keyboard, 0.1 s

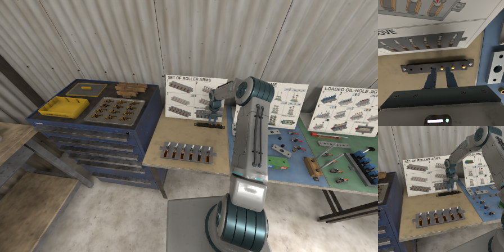R 159 711 677, 0 100 -1, 99 0 -14, 22. Base. Head -4 48. Camera 757, 0 74 67, 100 0 0

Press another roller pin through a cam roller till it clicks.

-
